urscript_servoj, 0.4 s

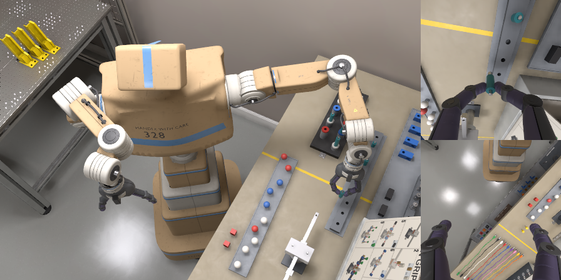R joints 157 -10 -146 67 -65 85 60, 386 -130 1258, 0 0 -100, 0 100 0, 126, tips 0 -74 146, 0 74 147. L joints -5 101 -2 97 -65 14 -14, 336 557 960, 24 -11 -96, 43 90 1, 8, tips 0 12 145, 0 -13 145. Torso joints 517. Base. Camera 851 146 2365, -50 -1 -87, 12 99 -8
servoj([2.7459, -0.1820, -2.5485, 1.1704, -1.1296, 1.4759, 1.0546]) # right
rq_move(0) # right
set_thumb([0.000, -0.074, 0.146]) # right
set_index([0.000, 0.074, 0.147]) # right
servoj([-0.0938, 1.7697, -0.0289, 1.6965, -1.1345, 0.2398, -0.2431]) # left
rq_move(238) # left
set_thumb([0.000, 0.012, 0.145]) # left
set_index([0.000, -0.013, 0.145]) # left
set_torso([0.517])
set_base([0.000, 0.000, 0.0000])

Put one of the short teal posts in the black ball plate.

servoj([2.7459, -0.1794, -2.5454, 1.1732, -1.1325, 1.4710, 1.0539]) # right
servoj([0.4786, 1.9673, -0.7184, 1.8452, -1.0137, 0.3705, -0.3626]) # left
rq_move(255) # left
set_thumb([0.000, -0.006, 0.136]) # left
set_index([0.000, 0.015, 0.130]) # left
set_base([0.000, 0.000, -0.0002])
